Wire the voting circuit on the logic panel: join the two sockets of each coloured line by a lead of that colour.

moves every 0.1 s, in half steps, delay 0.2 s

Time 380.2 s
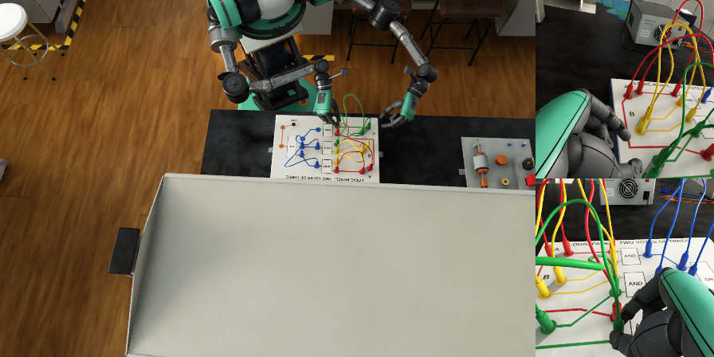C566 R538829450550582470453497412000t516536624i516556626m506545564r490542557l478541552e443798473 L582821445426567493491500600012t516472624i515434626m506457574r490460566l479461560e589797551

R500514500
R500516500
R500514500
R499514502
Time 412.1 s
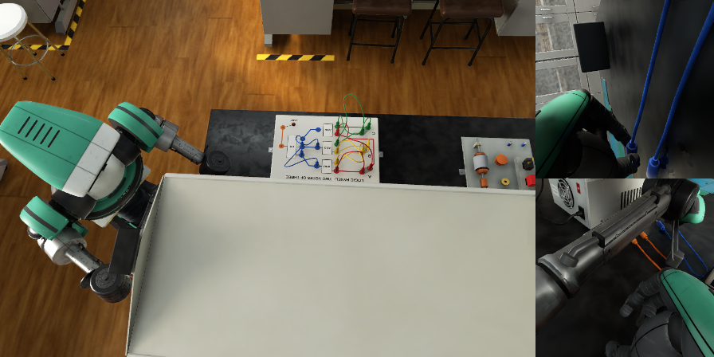C566 R421833356548585522541500409019t515523624i515570625m506543574r490540566l478539559e362777291 L452840277563561452559503581002t515466624i516443626m507456565r490458558l479459552e424814400

L543478600499498527500t501487496i502513496m500499499r500499499e525486588
L545476602499498527500t502485495i503515494
L546476603499498527500t502484494i503517493
L546476603501500528500t502483494i503519493m500500499
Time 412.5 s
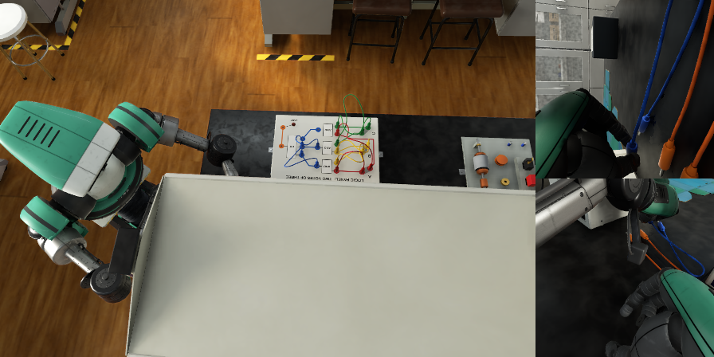C566 R421833356548585522541500409019t515523624i515570625m506543574r490540566l478539559e362777291 L459836296553571453556513582001t515465624i516443626m507455564r490457557l478458551e430812417

L546474603501498528500i503518493
L540470601501498528500
L535464601502496527500r500500499
L528456601503496525500
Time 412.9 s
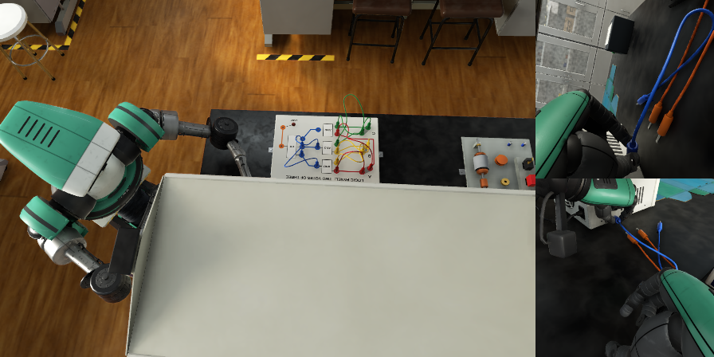C566 R421833356548585522541500409019t515523624i515570625m506543574r490540566l478539559e362777291 L468832317539579453552524582001t515465624i516443626m507455563r490457556l478458551e431810433

L519448599504494524500e497468562
L508438593507494523500e497460559
L499430588508494522500
L493424583509492517500
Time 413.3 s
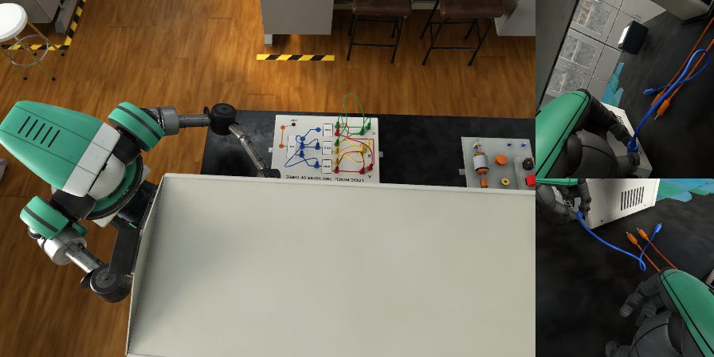C566 R421833356548585522541500409019t515523624i515570625m506543574r490540566l478539559e362777291 L473823338526586455544531584001t515465624i517443626m507455563r490457556l478458551e430806446

L487420578511492519500
L481416572511494519500
L475412561511496519500
L462410539510498523500
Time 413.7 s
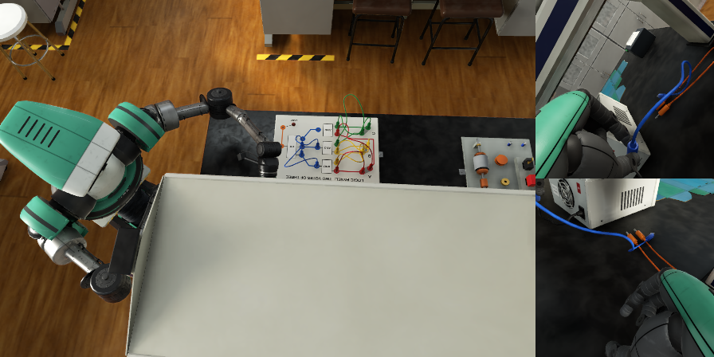C566 R421833356548585522541500409019t515523624i515570625m506543574r490540566l478539559e362777291 L471808356516591462535531588001t515465624i517443626m507455563r490457556l478458551e429798457

L452404516510500526500
L461398505515496520500e522460466
L476392501520492513500t503485495i502515494e527446453
L495388503525486507500t502490497i500510497
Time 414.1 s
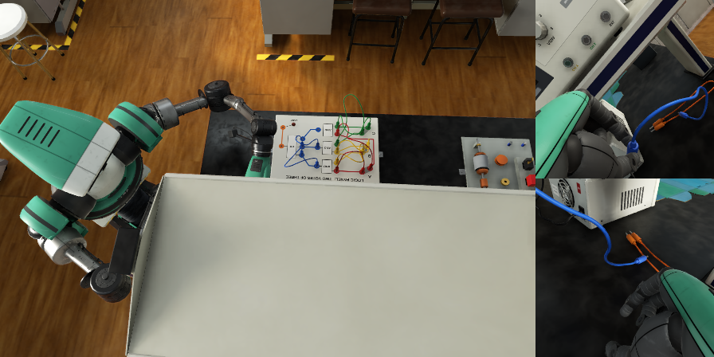C566 R421833356548585522541500409019t515523624i515570625m506543574r490540566l478539559e362777291 L463790365503595468528530591001t515465624i517443626m507455563r490457556l478458551e429791459

L509390505529482502500t502492497i500508497
L515390507530482498500t502491497i501510497
L515402507528482497500t502489497i502512496
L511452506521486496500t501487496i502513495
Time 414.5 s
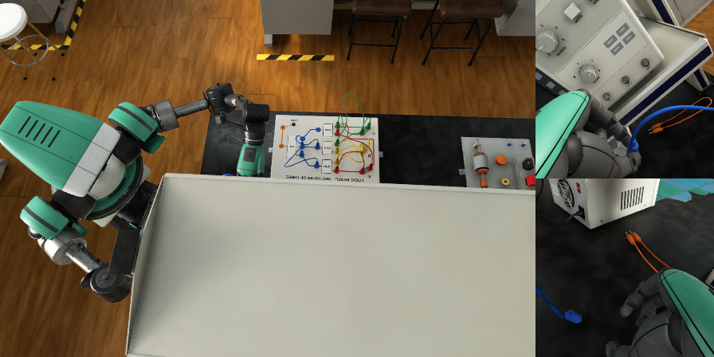C566 R421833356548585522541500409019t515523624i515570625m506543574r490540566l478539559e362777291 L462767367498599484517516597001t516465624i516442626m507455563r490457556l478458551e435778447

L508506503512492497500t501485495i502515495
L506534502506496499500t501487496i502513496
L504534501t501491497i501508497
L500520500
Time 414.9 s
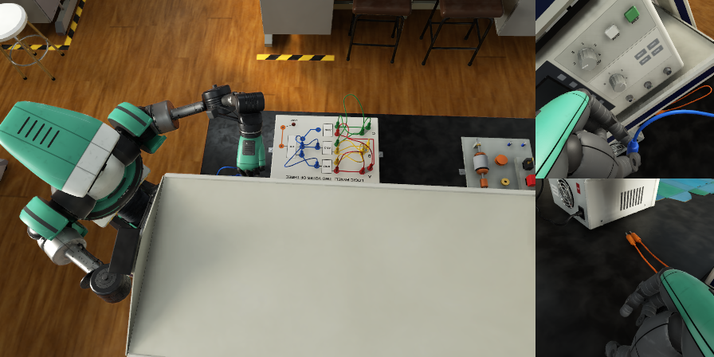C566 R421833356548585522541500409019t515523624i515570625m506543574r490540566l478539559e362777291 L464756368500600499508501600001t516465624i516443626m507455562r490457556l478458551e436768438

Lm500500501r500500501
hold
L500500500
hold
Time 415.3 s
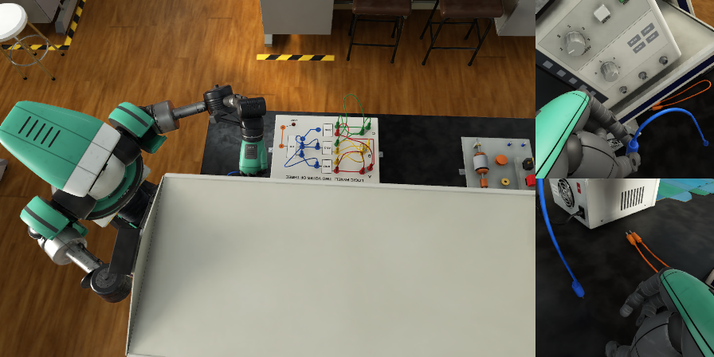C566 R421833356548585522541500409019t515523624i515570625m506543574r490540566l478539559e362777291 L464761369500600500507500600001t516465624i516442626m507455563r490457556l478458551e436771440

hold
L500500500
L500500500
hold
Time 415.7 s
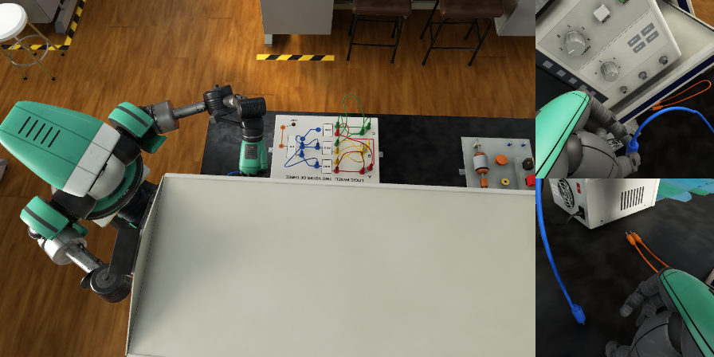C566 R421833356548585522541500409019t515523624i515570625m506543574r490540566l478539559e362777291 L464761369500600500507500600001t516465624i516442626m507455563r490457557l478458551e436771440

hold
Lt500492498i501510497
hold
hold
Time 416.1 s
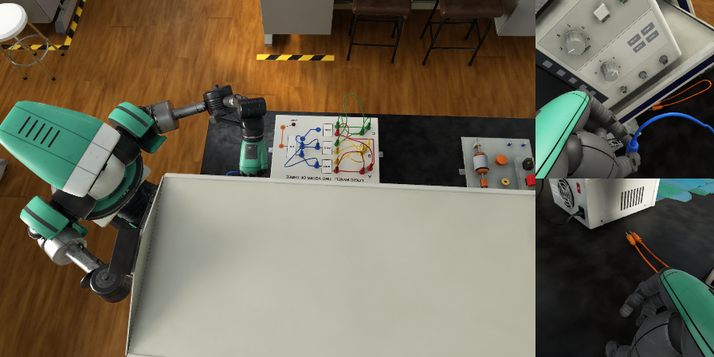C566 R421833356548585522541500409019t515523624i515570625m506543574r490540566l478539559e362777291 L465761369500600500507500600001t516465624i516442626m507455563r490457557l478458551e436771440

hold
hold
hold
hold
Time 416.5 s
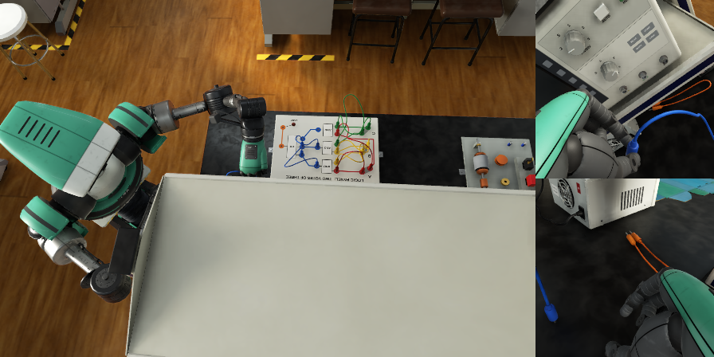C566 R421833356548585522541500409019t515523624i515570625m506543574r490540566l478539559e362777291 L465761369500600500507500600002t516465624i516442626m507455563r490457557l478458551e436771440

R508502506500500497500
R521506512
R535512520501500496500
R546514526501500493500e519534528
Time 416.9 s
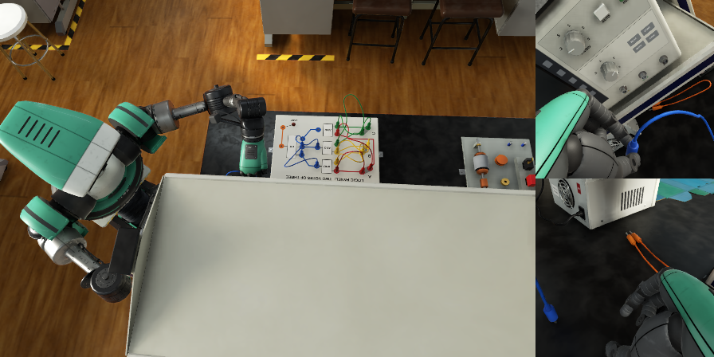C566 R422833357549584522541500409019t515523624i515570625m506543574r490540566l478539559e362777292 L465761368500600500507500600002t516465624i516442626m507455563r490457557l478458551e436771440

R553516529501500493500e521538535
R558516530501500493500e520540539
R555512528499500494500e516542535
R545506523e511542531
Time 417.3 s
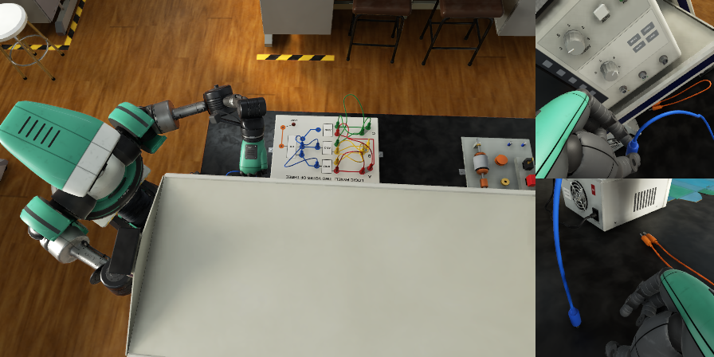C566 R431836361552583522541499409019t515523624i515570625m506543574r490540566l478539559e366783298 L465761368500600500507500600002t516465624i516442626m507455563r490457557l478458551e436771440

R536500518500500497500e509532525
R527496514e505522519
R514498508501500498500
hold
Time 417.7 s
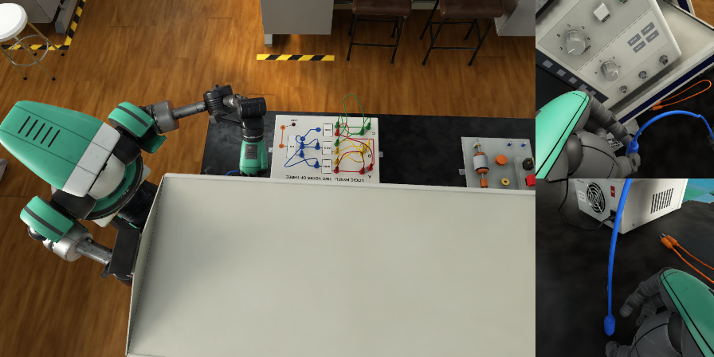C566 R441838366554581522541497409019t515523624i515570625m506543574r490540566l478539559e369791304 L465761369501600500507500600002t516465624i516442626m507455563r490457557l478458551e436771440

hold
hold
hold
hold
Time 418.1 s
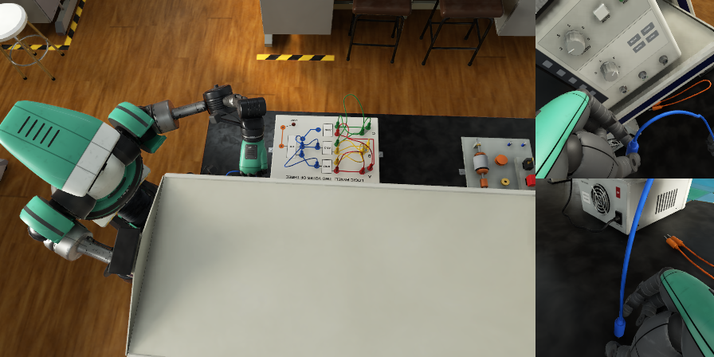C566 R443837367554581522541497409019t515523624i515570625m506543574r490540566l478539559e369792306 L465761369500600500507500600002t516465624i516442626m507455563r490457557l478458551e436771440

R502498497t500505500i500496500
R505498497e498514499
Rt500505500i500496500e496522499
Rt500504500i500496500
Rt500504500i500496500e496516502
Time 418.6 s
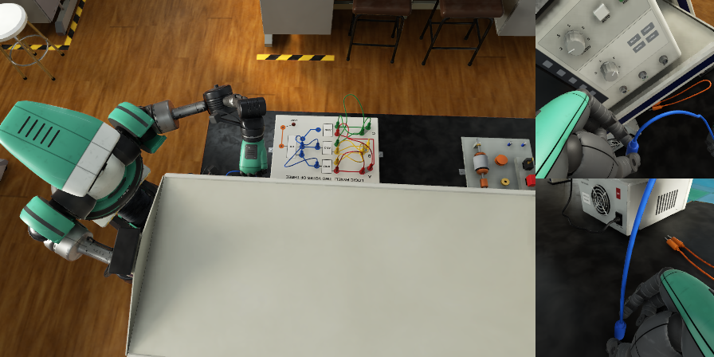C566 R444837367554581522541497409013t515527624i515567625m506543574r490540566l478539559e369793306 L465761369500600500507500600002t516465624i516442626m507455563r490457557l478458551e436771440

Rt500504500i500496500
Rt499504500i500496500e496522502
Rt499504500i500496500
Rt500504500i501495500
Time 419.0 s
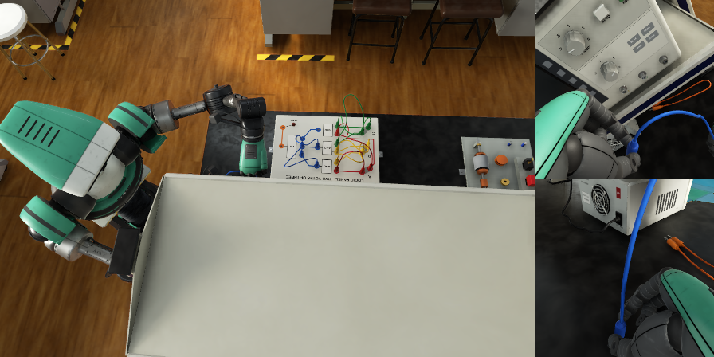C566 R444837367554581522541497409006t515532624i515563625m506543574r490540566l478539559e368797306 L464761369500600500507500600002t516465624i516442626m507455563r490457557l478458551e436771440

Rt500504500i500495500
Rt500502499i500498499
Rt501509497i501492497m500500499r500500498l501500499
Rt502515494i503486494m500500497r500500497l501500497
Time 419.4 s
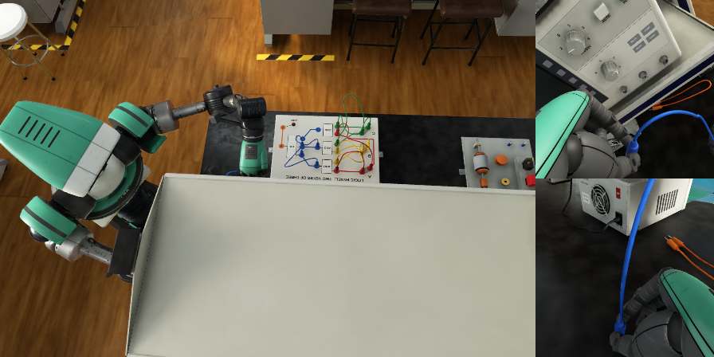C566 R444837367554581522541497409002t515535625i516559626m506543574r490540566l478539559e368799306 L465761369500600500507500600002t516465624i516442626m507455563r490457557l478458551e436771440

Rt502517494i503484494
Rm500500497r500500497l501500497
Rt502515495m500500497r500500497
Rm500500497l500500498
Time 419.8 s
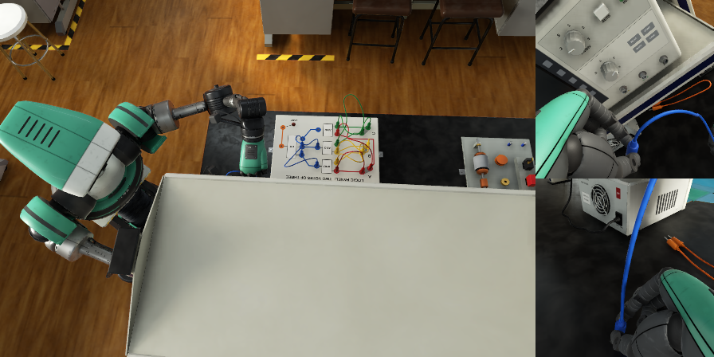C566 R444837367554581522541497409000t515536624i517558625m507543571r490540563l479539557e368799306 L465761368500600500507500600002t516465624i516442626m507455563r490457557l478458551e436771440

R498492499m500500497r500500497l500500498 L494500498498492503500
R498482499 L489500494494482508500
R498472499m500500497r500501497l500501498 L482502491490470510500
R497466495 L477502490486460512500e491514544
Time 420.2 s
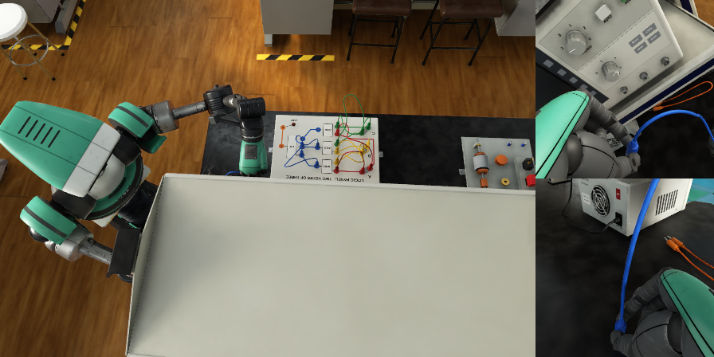C566 R444837367554581522541497409000t515536624i517558625m507544568r490540560l479540554e368799306 L464761368499600499503501600002t516465624i516442626m507455563r490457557l478458551e436771440

R486466482m500500497r500501498l500501498 L474504487484456513500
R476472466 L473504486483456515500t500490497i502510497
R470480451 L470504484483458515500t500491497i501509497
R466484443m500501499r499501499l500501499 L467504484486458514500
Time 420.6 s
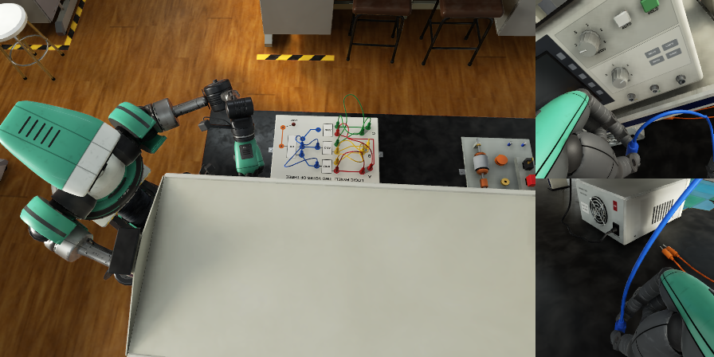C566 R442830364554581522541497409000t515536624i517558625m507544564r490541557l479541552e367796304 L459762365493599488475510596002t515465624i516443626m507455563r490457557l478458551e434774448

R464486446 L465504483486456514500
R467488451e467492454 L460506479484456513500t501490497i502510497
R474490459e471490462 L451506474484460513500t501488496i502511496
R478492467e476492469 L444508471489468511500t501487496i502513496r500500499
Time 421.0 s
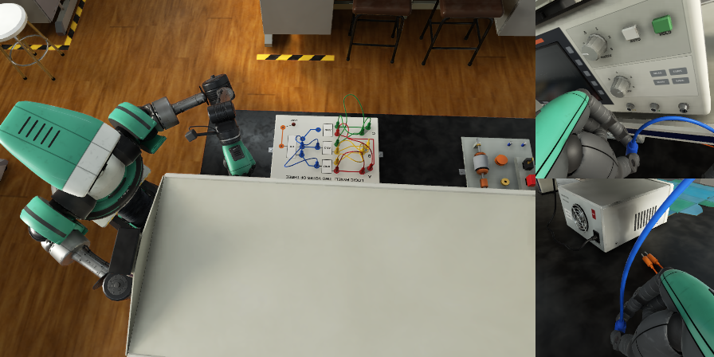C566 R435827353554581522541497409000t515536624i517558625m507545563r490542556l478542551e361796293 L452763361489596474445516582001t515465624i516442626m507455563r490457557l478458551e432776455

R481494475 L447508471493478509500t502485495i502515495m500500499
R488496480 L457506474495486506500t503484494i503516494
L476502486t503486495i503515495
Lt502491497i502509497
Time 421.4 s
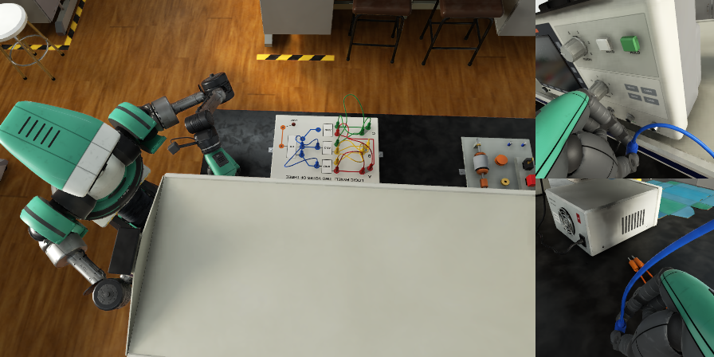C566 R430825347555581522541497409000t515536624i517558625m507545563r490542556l478542551e356795286 L441765355489593464428518567001t514465624i516443626m507455563r490457556l478458551e431776457

Lt501492498i500508497
Li500509497m500500501
Rt503516494r500501499
R498498499 Lt502491497
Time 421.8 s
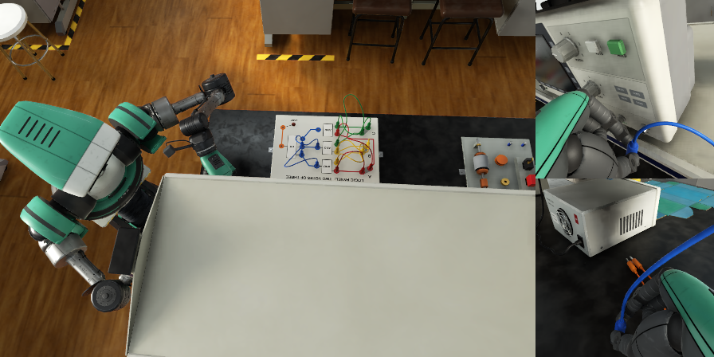C566 R430825346554581522541497409000t515536624i517558625m507545563r490542556l478542551e355795285 L439765354489592463427518566001t515465624i516442626m507455563r490457556l478458551e432776456

B498501499
B496504498
L499498502 B492508496
B488511495
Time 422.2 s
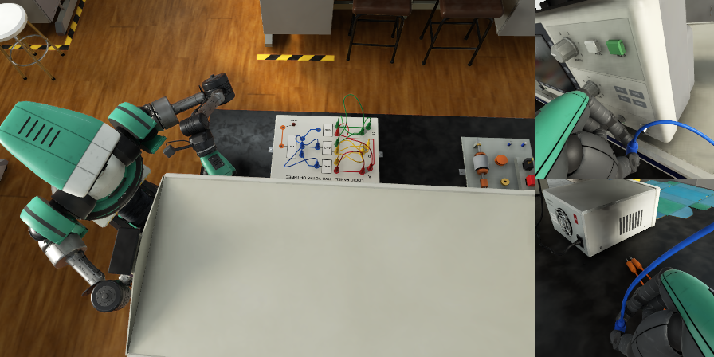C566 R430825346554581522541497409000t515537624i517558625m507545563r490543556l478542551e354795285 L439765353489592463427518566001t515465624i516442626m507455563r490457556l478458551e432776456

L499498504500498500500 B485514494
B482517493
B479519491
B476522489
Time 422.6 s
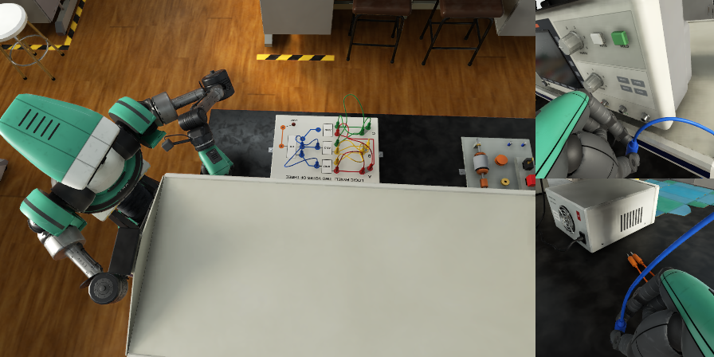C566 R427825351555581521540497408000t515537624i517558625m507545563r490543556l478542551e351795290 L437765359489592463428518567001t515465624i516442626m507455563r490457556l478458551e431776460

B474525488
B472527487
B469529486
B466532485
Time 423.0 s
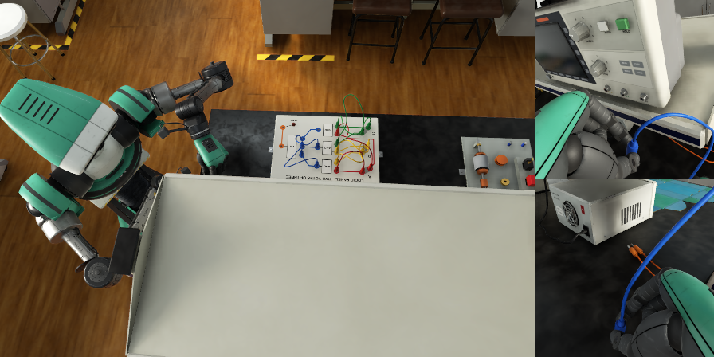C566 R423825361555581520537497407000t515537624i517558625m507545563r490543556l478542551e345795302 L433765369488592464430518569001t515465624i516442626m507455563r490457556l478458551e430776469

B464534485
B462536484
Rt503515495 B461537483
B459539482
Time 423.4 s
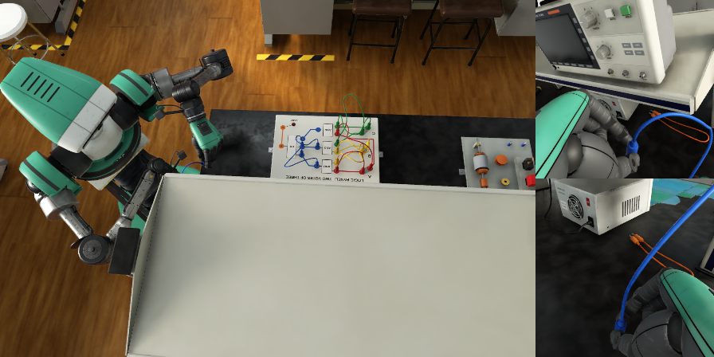C566 R417825376556581517533497406000t515537624i517558625m507545563r490543556l478542551e338795320 L428765383486592464433518572001t515465624i516442626m507455563r490457556l478458551e429776483

B458540481
B457541481
B457542481
B456542480
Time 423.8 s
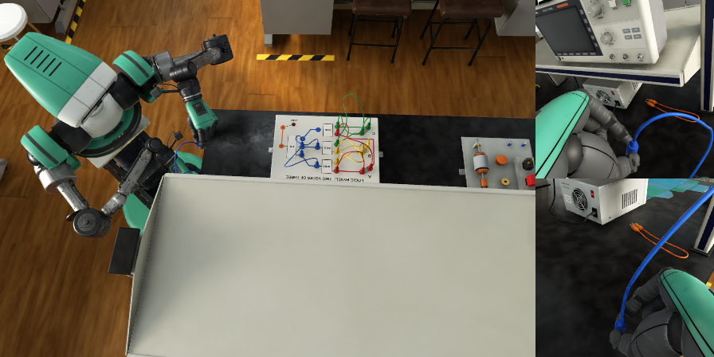C566 R411825394557581514527497404000t516536624i517558625m507545563r490543556l478542551e329795342 L422765400484592465437518575001t515465624i516442626m507455563r490457556l478458551e429776500

B455543480
B455543480
B456543480
B456542480
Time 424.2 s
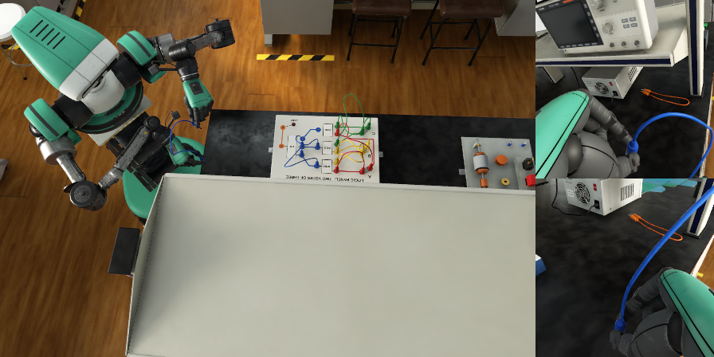C566 R406825414558581511522497402000t516536624i517558625m507545563r490543556l478542551e321795366 L417765420482592466441518579001t515465624i516442626m507455563r490457556l478458551e430776519

B456541481
B457540482
B459539482
B460538482
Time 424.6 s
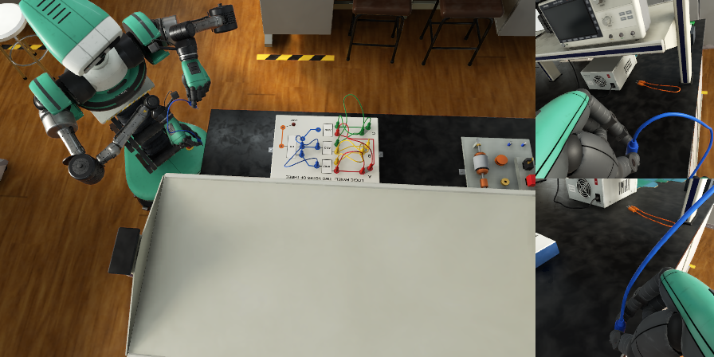C566 R402825434558581507516497401000t516536624i517558625m507545563r490543556l478542551e314795391 L413765439480592467446518582001t515465624i516442626m507455563r490457556l478458551e432776537

B461537483
B463535484
B465533485
B468531485
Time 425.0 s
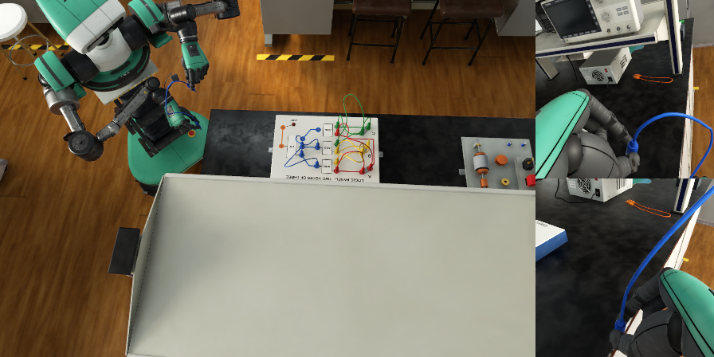C566 R399825452559581504511497401000t516536624i517558625m507545563r490543556l478542551e309795414 L411765457479592468450518585001t515465624i516442626m507455563r490457556l478458551e434776554

B470529486
B472526488
B474524489
B478521490
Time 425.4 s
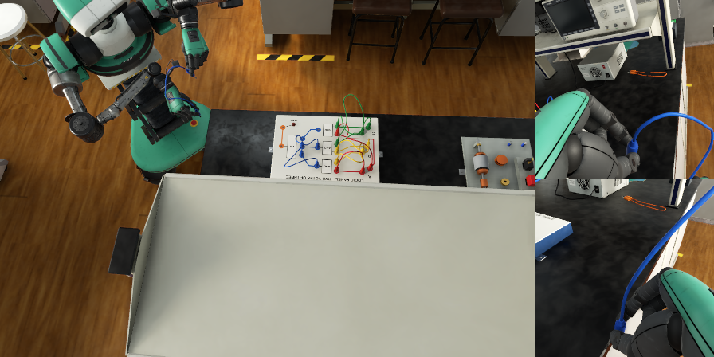C566 R398825467559581502507497400000t516536624i517558625m507545563r490543556l478542551e306795433 L410765471477592469454518587001t515465624i516442626m507455563r490457556l478458551e437776567

B481518491
B484515493
B486513494
B490510496
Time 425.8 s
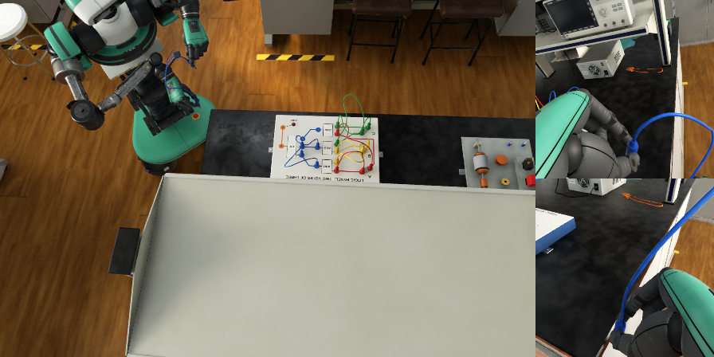C566 R397825477559581500504497400000t516536624i517558625m507545563r490543556l478542551e305795447 L409765481476592469456518588001t515465624i516442626m507455563r490457556l478458551e439776577

B493506497
B497503499
B499503499
B502506498
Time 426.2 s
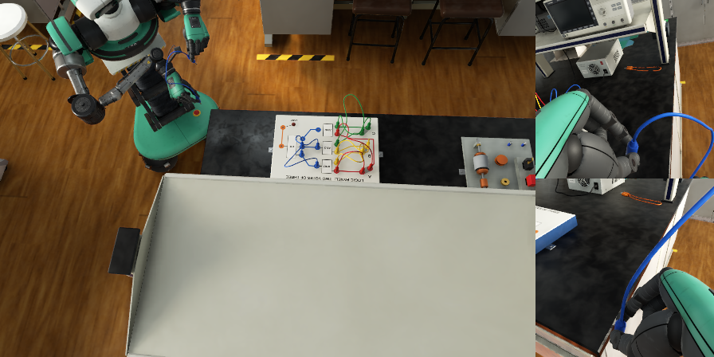C566 R397825481559581499503497400000t516536624i517558625m507545563r490543556l478542551e304795453 L409765485476592470457518589001t515465624i516442626m507455563r490457556l478458551e441776581

B503512496
B505519494
B507526492
B509532490
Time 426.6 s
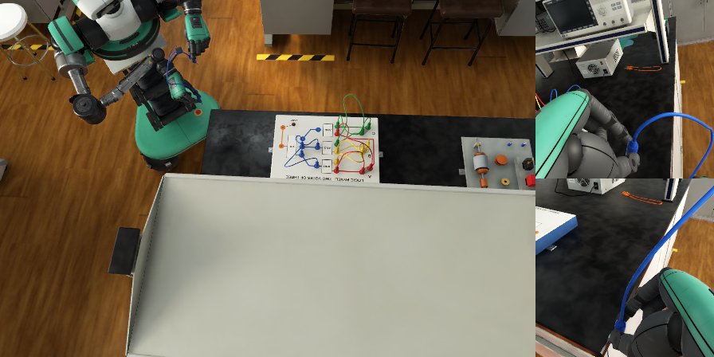C566 R399825481559581499502497400000t516536624i517558625m507545563r490543556l478542551e306795454 L411765485476592470458518589001t515465624i516442626m507455563r490457556l478458551e443776581

B511538488
B513543486
B514548485
B515553483
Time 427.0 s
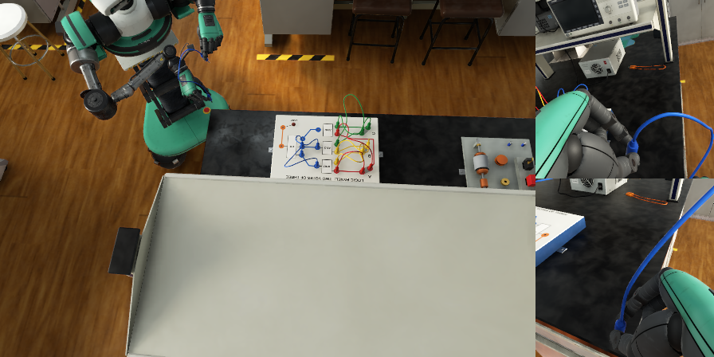C566 R411825483559581497499497400000t516536624i517558625m507545563r490543556l478542551e315795459 L423765486475592471461518590001t515465624i516442626m507455563r490457556l478458551e456776582

B516557482
B518561481
B519564480
B520567478
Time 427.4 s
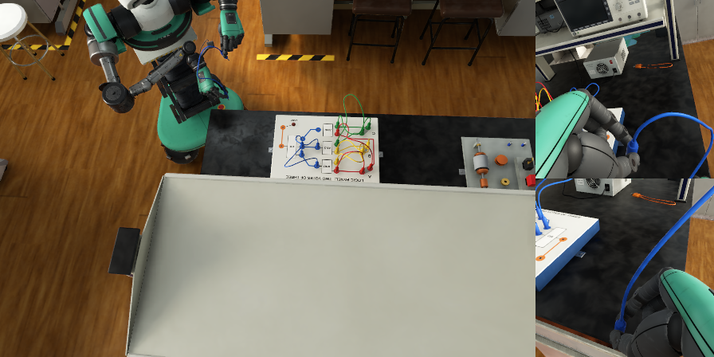C566 R429825485559581494494497400000t516536624i517558625m507545563r490543556l478542551e332795465 L441765488474592472465518592001t515465624i516442626m507455563r490457556l478458551e478776581

B520569478
B521571478
B521572477
B521573476
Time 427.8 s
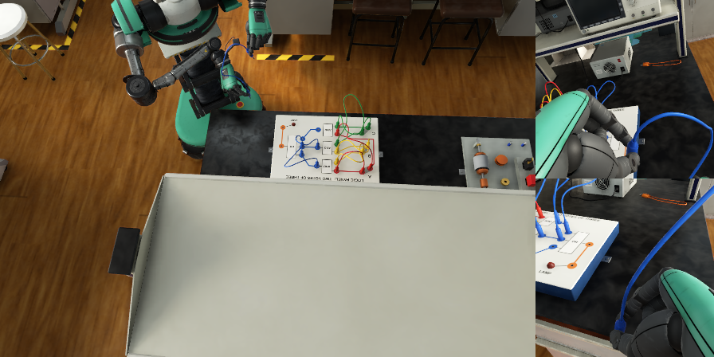C566 R452825486558581491488497401000t516536624i517558625m507545563r490543556l478542551e353795472 L464765488472592474471518594001t515465624i516442626m507455563r490457556l478458551e507776579

B521572477
B522572477
B521571478
B520569478
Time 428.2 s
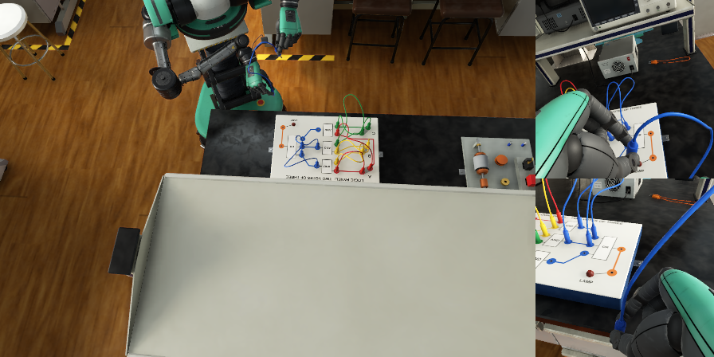C566 R477825486557581487481497402000t516536624i517558625m507545563r490543556l478542551e377795479 L489765487470592476477518596001t515465624i516442626m507455563r490457556l478458551e538776575

B519566479
B519564479
B518561481
B517557482
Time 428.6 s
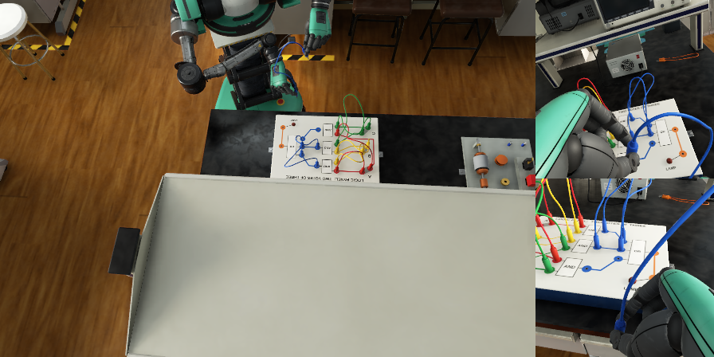C566 R501825484556581483475497403000t516536624i517558625m507545563r490543556l478542551e400795483 L513765484469592478484518597001t515465624i516442626m507455563r490457556l478458551e567776569

B515552484
B513547485
B512542487
B511537488
